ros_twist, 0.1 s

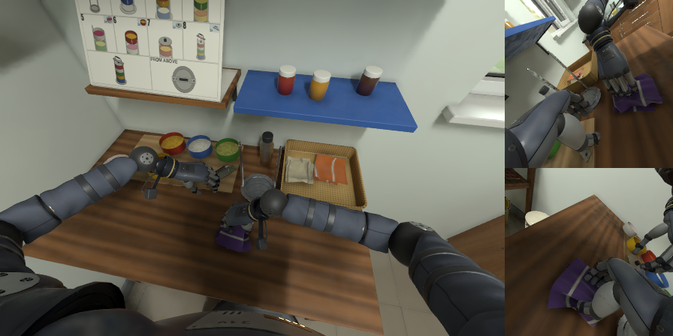R 363 91 40, 0 -1 -100, 3 100 -1, 42, tips 15 18 125, 21 75 126, 4 75 125, -12 76 122, -28 78 109. L 458 218 113, 6 -17 -98, -29 94 -18, 40, tips 15 -20 125, 21 -75 125, 4 -75 125, -13 -75 122, -28 -77 109. Base. Head 8 52. Camera 124 10 698, 61 9 -79, 14 -99 0

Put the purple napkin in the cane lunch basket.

right_twist: {linear: {x: -0.001, y: 0.002, z: -0.042}, angular: {x: 0.00, y: 0.00, z: 0.00}}
right_gripper: {position: 0.042}
right_thumb: {thumb_x: 0.000, thumb_y: 0.000, thumb_z: 0.000}
right_index: {index_x: 0.000, index_y: 0.000, index_z: 0.000}
right_middle: {middle_x: 0.000, middle_y: 0.000, middle_z: 0.000}
right_ring: {ring_x: 0.000, ring_y: 0.000, ring_z: 0.000}
right_little: {little_x: 0.000, little_y: 0.000, little_z: 0.000}
left_twist: {linear: {x: 0.000, y: 0.000, z: 0.000}, angular: {x: 0.00, y: 0.00, z: 0.00}}
left_gripper: {position: 0.040}
left_thumb: {thumb_x: 0.000, thumb_y: 0.000, thumb_z: 0.000}
left_index: {index_x: 0.000, index_y: 0.000, index_z: 0.000}
left_middle: {middle_x: 0.000, middle_y: 0.000, middle_z: 0.000}
left_ring: {ring_x: 0.000, ring_y: 0.000, ring_z: 0.000}
left_little: {little_x: 0.000, little_y: 0.000, little_z: 0.000}
cmd_vel: {linear: {x: 0.000, y: 0.000}, angular: {z: 0.00}}
head: {pan: 0.00, tilt: 0.00}
